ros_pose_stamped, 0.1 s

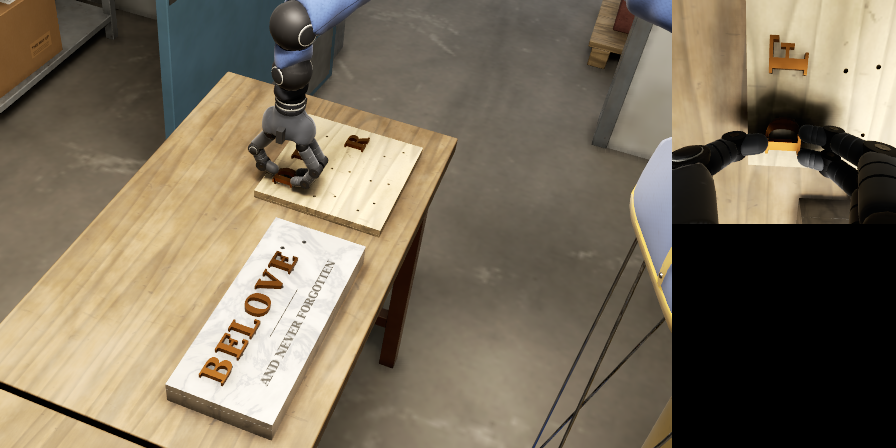R 751 -452 18, 0 0 -100, -94 35 0, 34, tips 0 -30 159, 15 26 160, -15 27 160. Base. Camera 715 916 1182, -4 -73 -69, -100 -2 8
pose: {position: {x: 0.7511, y: -0.4520, z: 0.0180}, orientation: {x: -0.571, y: 0.821, z: 0.000, w: 0.002}}
gripper: {position: 0.0340}
thumb: {thumb_x: 0.0000, thumb_y: -0.0300, thumb_z: 0.1592}
index: {index_x: 0.0152, index_y: 0.0259, index_z: 0.1603}
middle: {middle_x: -0.0152, middle_y: 0.0271, middle_z: 0.1603}
base: {forward: 0.0000, left: 0.0000, turn_left: 0.000}

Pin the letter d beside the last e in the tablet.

pose: {position: {x: 0.7511, y: -0.4519, z: 0.0293}, orientation: {x: -0.571, y: 0.821, z: 0.001, w: 0.002}}
gripper: {position: 0.0195}
thumb: {thumb_x: 0.0000, thumb_y: -0.0220, thumb_z: 0.1558}
index: {index_x: 0.0152, index_y: 0.0192, index_z: 0.1572}
middle: {middle_x: -0.0152, middle_y: 0.0203, middle_z: 0.1579}
base: {forward: -0.0001, left: 0.0000, turn_left: -0.001}
